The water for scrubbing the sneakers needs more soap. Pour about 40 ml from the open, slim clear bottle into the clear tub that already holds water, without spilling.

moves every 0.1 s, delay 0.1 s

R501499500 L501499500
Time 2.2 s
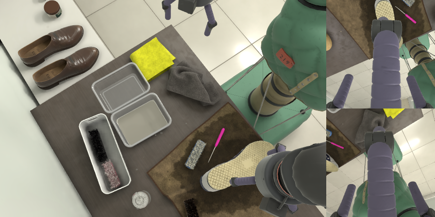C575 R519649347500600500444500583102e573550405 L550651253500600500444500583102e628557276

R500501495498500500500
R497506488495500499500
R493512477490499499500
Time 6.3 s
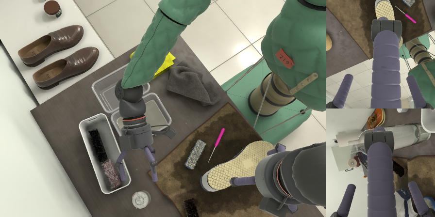C575 R487707254516539409446580525102e530631355 L550651253500600500444500583102e629557276

R505524469
R505523472
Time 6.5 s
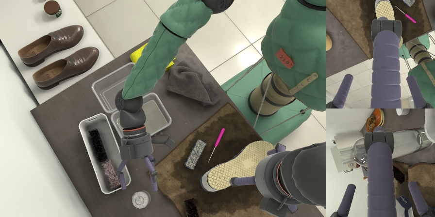C575 R488711248516539409446580525102e531637351 L550651253500600500444500583102e629557276

R505521476
R505518480
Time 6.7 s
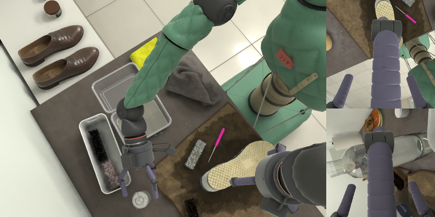C575 R488715244516539409446580525102e533643348 L550651253500600500444500583102e629557276

R504514485
R503510489500501500472
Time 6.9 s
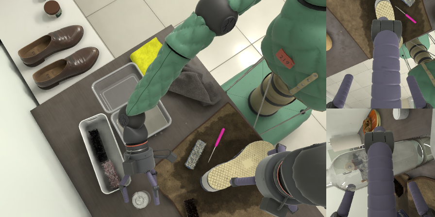C575 R489718240516539409446580525102e534648346 L550651253500600500444500583102e629557276

R500506493
R498502496
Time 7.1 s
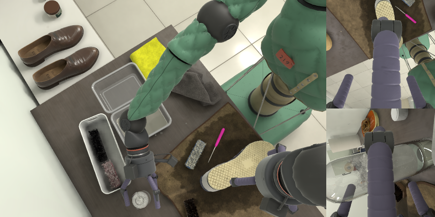C575 R489720238516539409446580525102e535651344 L550651253500600500444500583102e629557276

hold
hold
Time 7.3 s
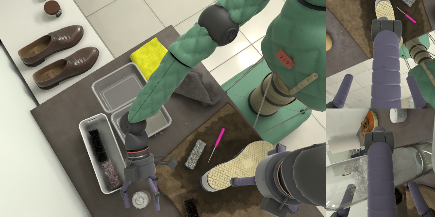C575 R489721237515539409446580526101e536653344 L550651253500600500444500583102e629557276

hold
R502498502500500501469
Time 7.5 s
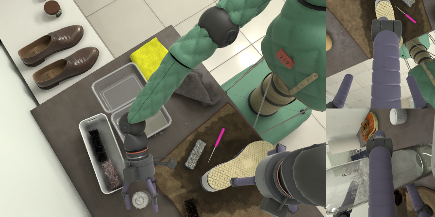C575 R488721237515539409446580526075e536653344 L550651253500600500444500583102e629557276

hold
hold
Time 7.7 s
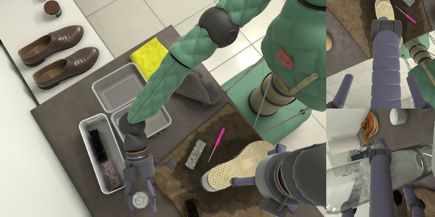C575 R488721237515539409446580526067e536653344 L550651253500600500444500583102e629557276

hold
hold
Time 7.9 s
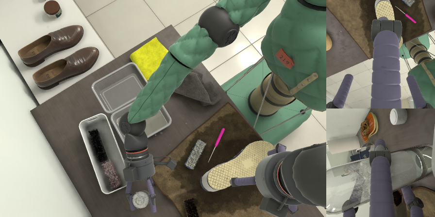C575 R488721237515540409445580526067e536652344 L550651253500600500444500583102e629557276

hold
hold
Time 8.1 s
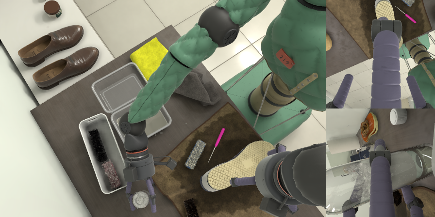C575 R488721237515540409445580526066e536652344 L550651253500600500444500583102e629557276

hold
R502498502
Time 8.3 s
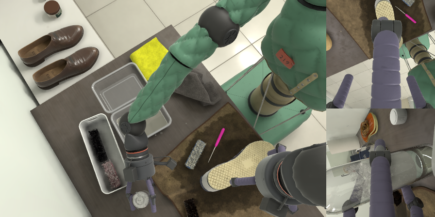C575 R488721237515540409445579526066e536652344 L550651253500600500444500583102e629557276

hold
hold
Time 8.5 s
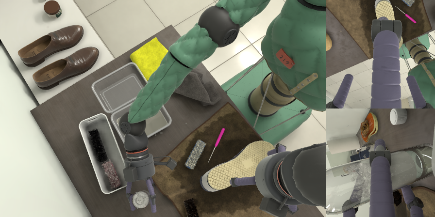C575 R488721237515540409445580526066e536652344 L550651253500600500444500583102e629557276

hold
R502491503
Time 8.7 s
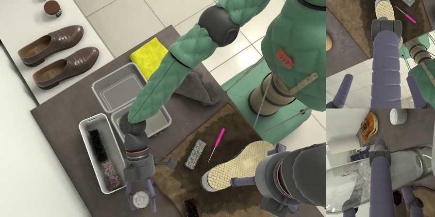C575 R488721237515540409445580526066e535652344 L550651253500600500444500583102e629557276

R502483503
R502472505
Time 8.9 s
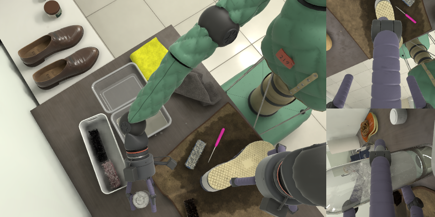C575 R489721238515539409445580526066e535650344 L550651253500600500444500583102e629557276

R504466509500501499500
R507462516500502495500
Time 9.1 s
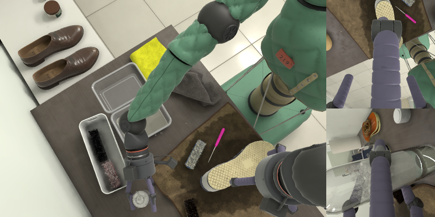C575 R489716238515539409445580526066e534644345 L550651253500600500444500583102e629557276

R510462522501504490500
R512466527502505485500
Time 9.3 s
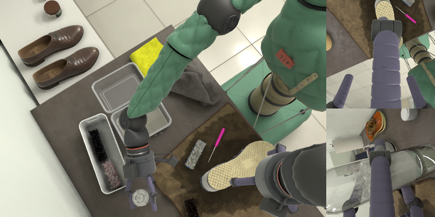C575 R490711240514539409448581527066e533635348 L550651253500600500444500583102e629557276

R513472531502505481500
R514479533502505479500
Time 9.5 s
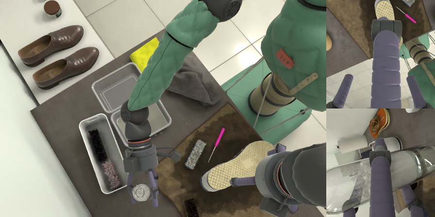C575 R491705245514539409456585529066e532628352 L550651253500600500444500583102e629557276

R515485533502505477500
R516489535502506476500
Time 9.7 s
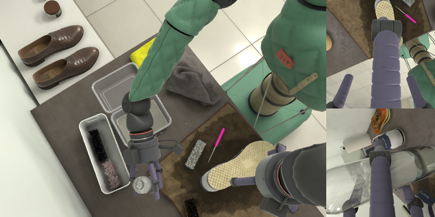C575 R494702250516538409467589531066e531623356 L550651253500600500444500583102e629557276

R516492537501506476500
R517495539501506476500
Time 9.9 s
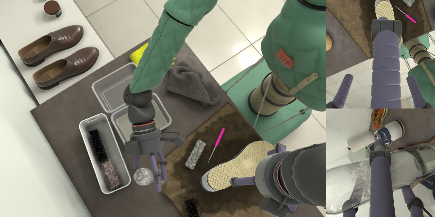C575 R496701255518537409480592533066e530619360 L550651253500600500444500583102e629557276

R517498540500506476500
R518501542500506476500
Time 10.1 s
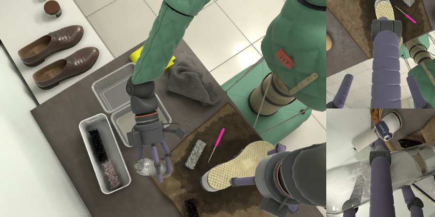C575 R499700261519534408493594534066e530617364 L550651253500600500444500583102e629557276

R518503543499505476500
R519504544499505477500
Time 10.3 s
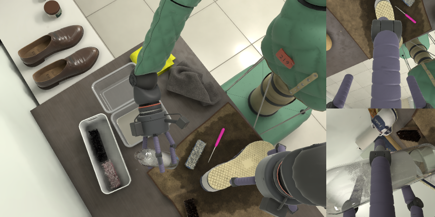C575 R501701268520532407507594534066e529615368 L550651253500600500444500583102e629557276

R519505544499504477500
R519506543499504477500
